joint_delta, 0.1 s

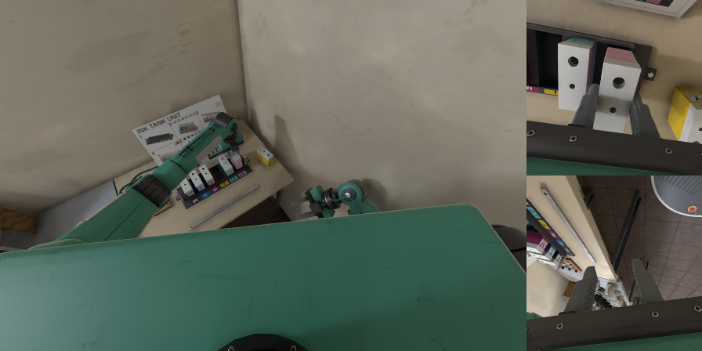R joints -21 24 -4 130 -121 86 -101, 316 -160 185, 4 67 -74, -82 -40 -41, 44. L joints 45 11 -54 65 41 -89 68, 654 85 113, 0 0 -100, 47 -88 0, 36. Torso joints 855. Base. Head -6 61. Camera 120 -8 828, 49 -5 -87, -11 -99 0

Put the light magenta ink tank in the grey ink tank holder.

L500499499496498501499464 B500500500 E500500
